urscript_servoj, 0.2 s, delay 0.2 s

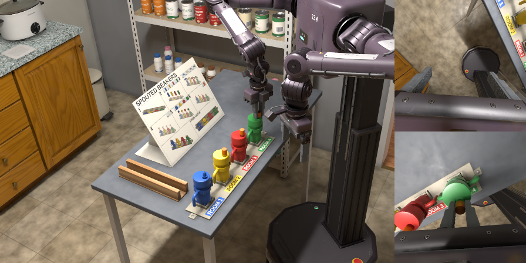R joints 90 31 -119 130 -67 -18 -102, 278 -104 151, 0 0 -100, -96 -28 0, 18. L joints 144 75 -142 132 -82 10 142, 341 313 298, 0 0 -100, 0 -100 0, 110. Torso joints 892. Base. Camera 898 1327 1183, -20 -79 -58, -95 30 -8
servoj([1.5720, 0.5458, -2.0744, 2.2637, -1.1636, -0.3173, -1.7741]) # right
rq_move(214) # right
servoj([2.5142, 1.3024, -2.4868, 2.3122, -1.4311, 0.1661, 2.4852]) # left
rq_move(0) # left
set_torso([0.892])
set_base([0.000, 0.000, 0.0000])

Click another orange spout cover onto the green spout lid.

servoj([1.5905, 0.5473, -2.0574, 2.2889, -1.1856, -0.2992, -1.7470]) # right
rq_move(234) # right
servoj([2.5213, 1.3107, -2.4860, 2.3188, -1.4389, 0.1658, 2.4855]) # left
set_base([0.000, 0.000, -0.0001])
